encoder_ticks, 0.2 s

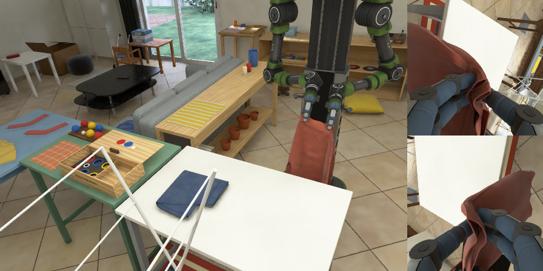R joints -59 -16 123 -62 -57 -126, 408 35 1063, 60 3 -80, -78 -21 -59, 0, tips 0 -6 146, 12 10 148, -12 11 148. L joints -38 -37 126 -87 -47 -86, 407 156 1041, 73 5 -68, 66 19 72, 0, tips 0 8 145, 12 -8 147, -12 -6 147. Torso joints 768. Base. Camera 1801 401 1852, -69 -50 -52, -54 84 -9
1373,1864,3444,1346,1395,617,0,0,-6,146,12,10,148,-12,11,148,1618,1629,3478,1062,1514,1075,0,0,8,145,12,-8,147,-12,-6,147,768,0,0,2048

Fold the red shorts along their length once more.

1372,1872,3489,1374,1368,562,0,0,26,125,12,-17,133,-12,-15,134,1624,1624,3530,1106,1515,1009,0,0,-22,126,12,17,134,-12,20,132,768,0,0,2048
